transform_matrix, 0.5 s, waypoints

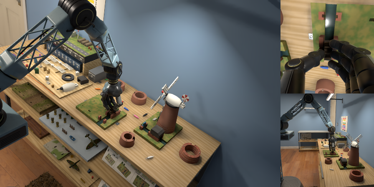R 731 -124 89, 6 -10 -99, 2 99 -10, 12, tips 0 -18 176, 30 14 177, 0 18 178, -30 13 177. Base. Camera -250 -865 1106, 70 41 -58, 60 -78 18
matrix: -0.998 0.021 0.062 0.731 0.014 0.995 -0.102 -0.124 -0.064 -0.101 -0.993 0.089; gripper: 0.012; thumb: 0.000 -0.018 0.176; index: 0.030 0.014 0.177; middle: 0.000 0.018 0.178; ring: -0.030 0.013 0.177
base: 0.000 0.000 0.000

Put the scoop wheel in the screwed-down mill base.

matrix: -0.998 0.018 0.065 0.731 0.014 0.999 -0.051 -0.122 -0.066 -0.050 -0.997 0.084; gripper: 0.000; thumb: 0.000 -0.015 0.174; index: 0.030 0.013 0.177; middle: 0.000 0.013 0.177; ring: -0.030 0.014 0.177
